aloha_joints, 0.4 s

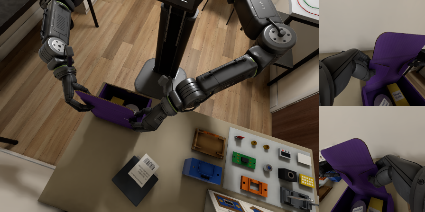R joints 67 35 -70 70 112 -30 25, 672 -72 169, -5 87 -49, 100 6 0, 2, tips 12 36 101, 17 50 104, 3 50 104, -11 50 102, -24 50 92. L joints 87 39 -100 82 85 -19 67, 663 73 170, 5 -76 -64, -100 -6 0, 0, tips 12 -37 101, 17 -49 104, 3 -49 104, -10 -49 102, -23 -49 92. Torso joints 717. Base. Camera 796 167 653, -40 -6 -92, -38 92 10
[1.515, 0.686, -1.742, 1.432, 1.487, -0.326, 1.174, 0.00, 0.012, -0.037, 0.101, 0.017, -0.049, 0.104, 0.003, -0.049, 0.104, -0.010, -0.049, 0.102, -0.023, -0.049, 0.092, 1.164, 0.614, -1.219, 1.216, 1.961, -0.523, 0.430, 0.02, 0.012, 0.036, 0.101, 0.017, 0.050, 0.104, 0.003, 0.050, 0.104, -0.011, 0.050, 0.102, -0.024, 0.050, 0.092, 0.717, 0.000, 0.000, 0.000]

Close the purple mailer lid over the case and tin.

[1.510, 0.692, -1.736, 1.429, 1.509, -0.327, 1.146, 0.01, 0.012, -0.036, 0.101, 0.017, -0.050, 0.104, 0.003, -0.050, 0.104, -0.010, -0.050, 0.102, -0.023, -0.050, 0.092, 1.158, 0.614, -1.208, 1.210, 1.969, -0.535, 0.414, 0.00, 0.015, 0.049, 0.096, 0.017, 0.038, 0.100, 0.003, 0.046, 0.102, -0.011, 0.046, 0.101, -0.023, 0.049, 0.091, 0.717, 0.000, 0.000, 0.000]
